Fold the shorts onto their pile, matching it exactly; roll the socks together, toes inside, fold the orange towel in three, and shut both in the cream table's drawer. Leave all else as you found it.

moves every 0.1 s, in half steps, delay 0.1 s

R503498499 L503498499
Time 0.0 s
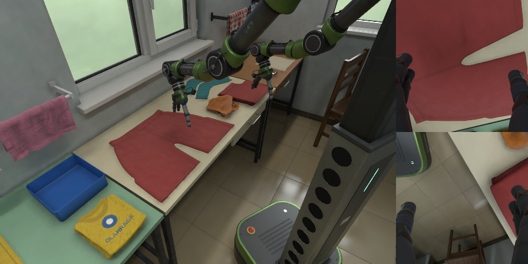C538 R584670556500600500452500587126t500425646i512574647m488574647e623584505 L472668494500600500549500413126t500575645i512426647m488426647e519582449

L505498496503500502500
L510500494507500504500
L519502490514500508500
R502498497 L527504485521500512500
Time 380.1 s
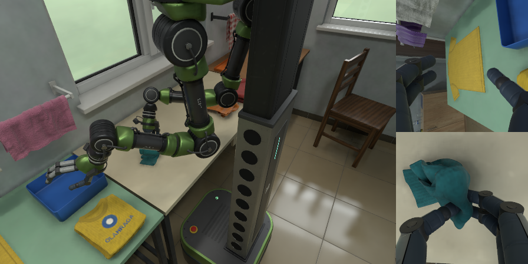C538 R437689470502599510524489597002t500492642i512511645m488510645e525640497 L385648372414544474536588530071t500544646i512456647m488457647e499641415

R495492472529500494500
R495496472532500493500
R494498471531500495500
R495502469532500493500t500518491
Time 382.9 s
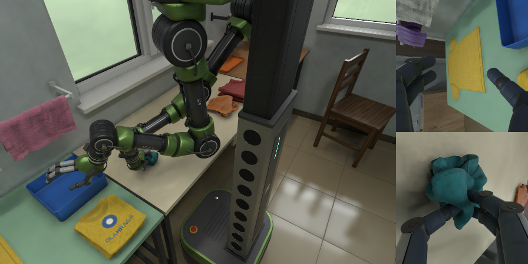C538 R432699449518566573516425564001t500493641i512512646m488510645e492616464 L385648372414544474536588530071t500544646i512456647m488457647e499641415

R502498497484500504500t500508497i500488495m500491496
R501498498482500503500t500506498i500490496m500492497
R502498497482500503500t500503499i500493497m500495498
R502496497482500503500t500495501i500500499m500502500
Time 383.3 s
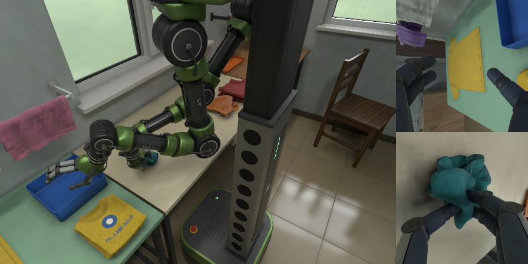C538 R432699448516574566518432572002t500492643i512512646m488510646e495621468 L385648372414544474536588530071t500544646i512456647m488457647e499641415

R500496496481500505500t500490503i500505501m500506501
R499496497481500505500t500490503m500507501
R500498496481500505500t500489502i500508501m500509501
R500496496478500506500t500494500i500507500m500506500
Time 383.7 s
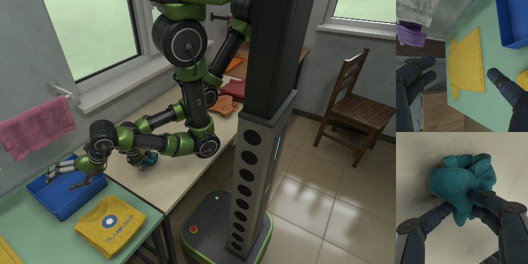C538 R431699447514582555520443580019t500481646i512517647m488517646e500626473 L385648372414544474536588530071t500544646i512456647m488457647e499641415

R503498495478500506500t500496500i500508500m500505500
R500496496478500506500t500497500i500507500m500503500
R502498497478500506500t500497500i500507500m500503500
R500496496478500506500t500496500i500507499m500504500
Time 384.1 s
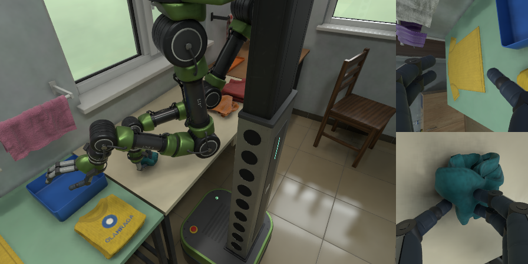C538 R431698446511590543522455587030t500476646i512525647m488522647e504630478 L385648372414544474536588530071t500544646i512456647m488457647e499641415

R500496496478500506500
R501496494476500505500t500495500i500506500m500505500
R501494494476500505500m500503500
R500494496476500505500t500495500i500505500m500504500
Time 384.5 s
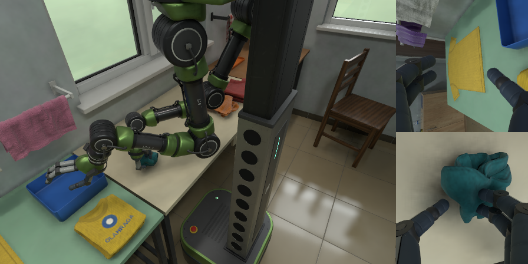C538 R431698444508595532523467592039t500472646i512531646m488527647e507632481 L385648372414544474536588530071t500544646i512456647m488457647e499641415

R501492498478500506500t500497500i500503500
R503492499478500506500
R503490502481500505500i500500501
R502486501484500504500m500501500
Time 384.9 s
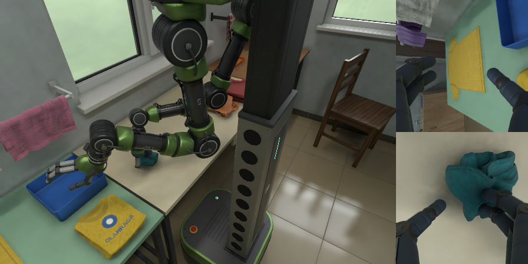C538 R430697444504598518524481595046t500469646i512534646m488530647e511634485 L385648372414544474536588530071t500544646i512456647m488457647e499641415

R502482501486500504500i500498501
R502480501486500504500i500498500
R503476502487500502500i500497500
R503474502487500502500t500499500
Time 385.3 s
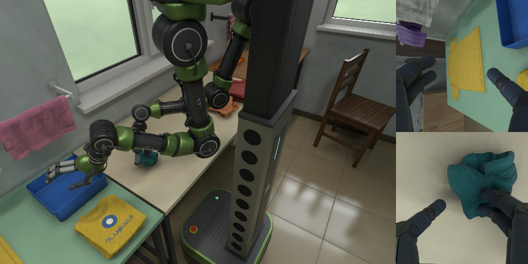C538 R430694444502600509524491597046t500469646i512533647m488530647e513636487 L385648372414544474536588530071t500544646i512456647m488457647e499641415

R502474504489500503500
R502474504489500503500
R503478502492500502500
R503484502495500501500
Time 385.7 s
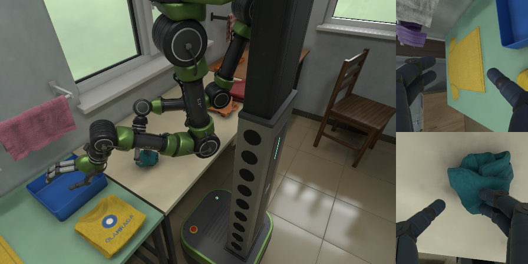C538 R431689444500600501524498597046t500468646i512531647m488530647e516637489 L385648372414544474536588530071t500544646i512456647m488457647e499641415

R502490501
hold
R502498501
hold
hold
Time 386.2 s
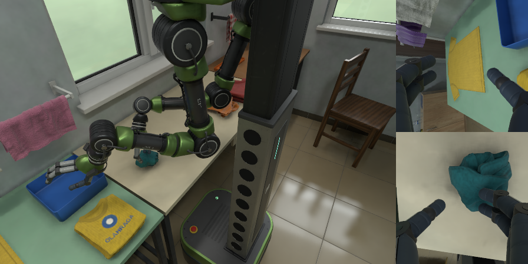C538 R430688444500600500524500597046t500468646i512531647m488530647e516637490 L385648372414544474536588530071t500544646i512456647m488457647e499641415

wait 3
R505492507497502501500m500501500
R507486516495502501500t500499500i500501500m500502500
R510478527491506504500
R514474536488508505500t500498500i500502500m500502500
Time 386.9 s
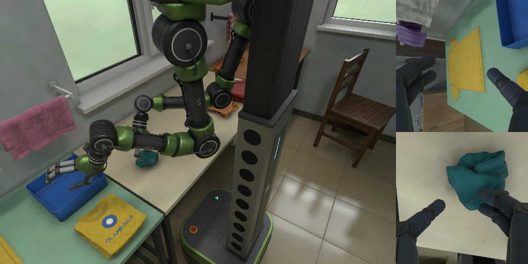C538 R431686446500600498525502597047t500468646i512531647m488531647e517637491 L385648372414544474536588530071t500544646i512456647m488457647e499641415

R522474542485510505500t500498500
R527476545484512504500t500498500i500502500m500502500
R531480546484512504500
R536484546484512504500t500498500i500502500m500502500
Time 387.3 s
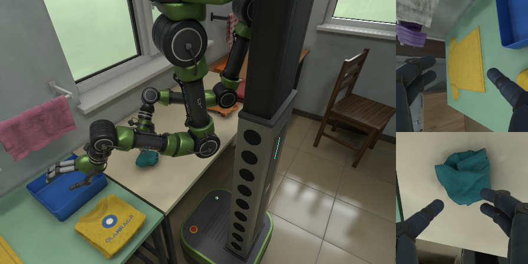C538 R435682453496599489531512594050t500466646i512533647m488533647e524640495 L385648372414544474536588530071t500544646i512456647m488457647e499641415

R538488542485512505500
R537492540487510506500
R532494532491508504500
R526498522492506502500
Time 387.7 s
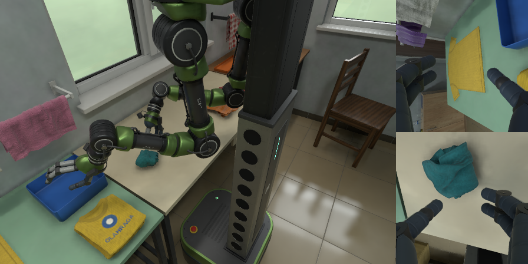C538 R441680460492598480537521590053t500464645i512534647m488534647e535642499 L385648372414544474536588530071t500544646i512456647m488457647e499641415

R516498512
hold
hold
hold
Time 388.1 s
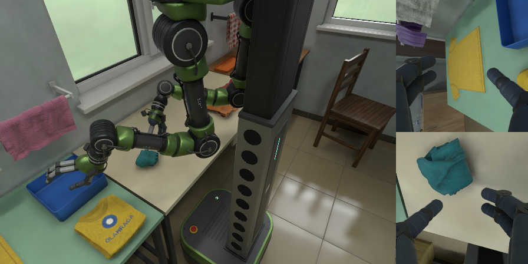C538 R443680462491597478539524589053t500464645i512534647m488534647e540642500 L385648372414544474536588530071t500544646i512456647m488457647e499641415

R500500493503498499500
R495500485505496499500t500501500m500499500
R486502476510492499500
R481502468514488496500i500499500
